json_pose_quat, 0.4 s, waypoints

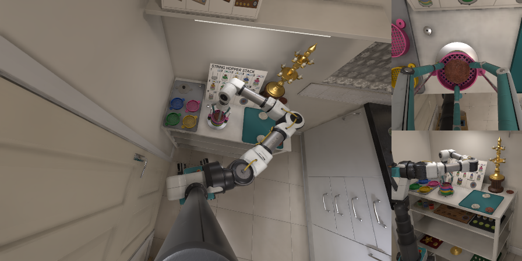R 456 -263 101, 0 0 -100, -79 -61 0, 75, tips 0 -44 199, 38 21 199, -38 23 199. Base. Camera 49 -18 1017, 33 -5 -94, -17 -99 0
{"arm": {"position": [0.456, -0.263, 0.101], "rotation": [0.001, -0.898, 0.440, 0.001], "gripper": 0.075, "thumb": [0.000, -0.044, 0.199], "index": [0.038, 0.021, 0.199], "middle": [-0.038, 0.023, 0.199]}, "base": [0.000, 0.000, 0.000]}

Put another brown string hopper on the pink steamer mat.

{"arm": {"position": [0.456, -0.263, 0.138], "gripper": 0.077, "thumb": [0.000, -0.045, 0.199], "index": [0.039, 0.022, 0.200], "middle": [-0.039, 0.023, 0.199]}, "base": [0.000, 0.001, 0.000]}
